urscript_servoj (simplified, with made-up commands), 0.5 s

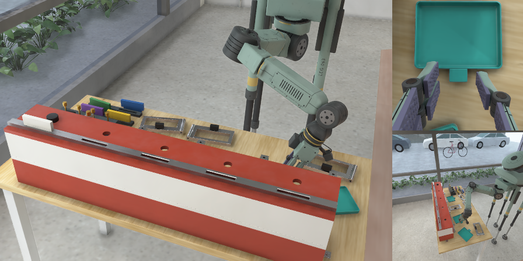R joints 26 109 -105 96 -85 95 -31, 742 82 822, 5 -41 -91, -99 -12 0, 46. Torso joints 608. Base. Camera 1817 121 1679, -79 -24 -56, -30 95 2
servoj([0.4521, 1.8943, -1.8260, 1.6681, -1.4833, 1.6608, -0.5400])
rq_move(157)
set_torso([0.608])
set_base([0.000, 0.000, 0.0000])

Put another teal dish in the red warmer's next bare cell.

servoj([0.4367, 1.8449, -1.8750, 1.6700, -1.5285, 1.6211, -0.5123])
rq_move(216)
